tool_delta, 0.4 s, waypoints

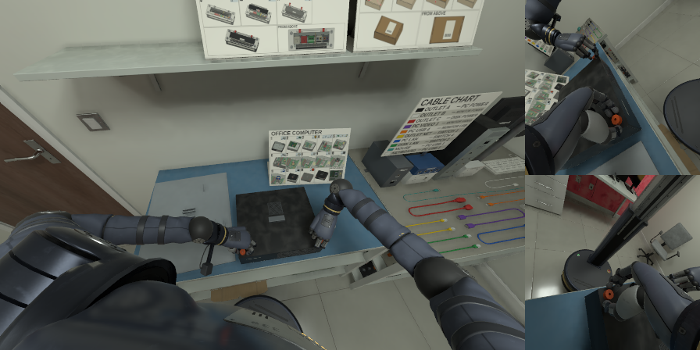R 226 678 250, 0 100 0, -51 0 -86, 24, tips 14 27 124, 24 66 125, 7 66 125, -10 40 66, -22 39 59. L -74 679 207, 0 100 0, -99 0 -14, 24, tips 14 -27 125, 24 -66 125, 6 -67 125, -10 -40 66, -21 -39 59. Base. Camera 788, 0 76 65, 100 0 0

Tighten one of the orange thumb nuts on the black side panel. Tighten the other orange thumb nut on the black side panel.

R500500500500500500491t500504500i500495500m500495500r500500499l500500500 L500500500500500500488t500493500i500505500m500506500r500500500l500500500 B500500500
